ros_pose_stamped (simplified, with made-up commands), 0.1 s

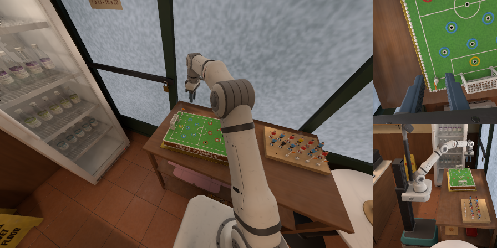R 611 393 224, 0 0 -100, -100 5 0, 29. Base. Camera -2 181 679, 64 26 -72, 38 -92 0
pose: {position: {x: 0.6113, y: 0.3931, z: 0.2244}, orientation: {x: -0.688, y: 0.726, z: 0.000, w: 0.001}}
gripper: {position: 0.0291}
base: {forward: 0.0000, left: 0.0000, turn_left: 0.000}

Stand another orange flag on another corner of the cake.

pose: {position: {x: 0.6047, y: 0.3258, z: 0.2132}, orientation: {x: -0.690, y: 0.724, z: 0.000, w: 0.001}}
